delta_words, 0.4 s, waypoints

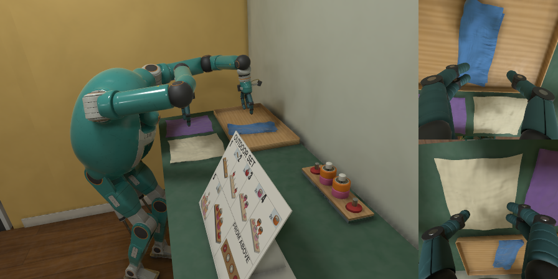R -149 522 1319, 0 100 0, -18 0 98, 65, tips 0 -42 145, 12 40 146, -12 40 146. L 155 527 1420, 9 100 1, 18 -1 -98, 65, tips 0 42 145, 12 -40 146, -12 -40 147. Base. Camera 667, -4 43 90, 100 9 0

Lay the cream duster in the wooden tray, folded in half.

R left 1 away 1 tipaway 0 open 1t500500500i500500500m500500500 L left 1 up 1 tipaway 0 open 1t500500500i500500500m500500500 B451495500
